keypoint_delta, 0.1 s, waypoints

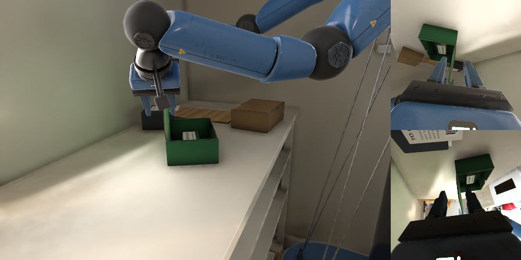R -109 150 994, 3 76 -65, 100 1 6, 44. L -85 150 609, -4 77 64, -100 0 -6, 44. Base. Camera 342, -1 32 95, 100 3 0

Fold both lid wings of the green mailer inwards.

R504514489515502502487500500 L503515512515499500487499498 B500501500
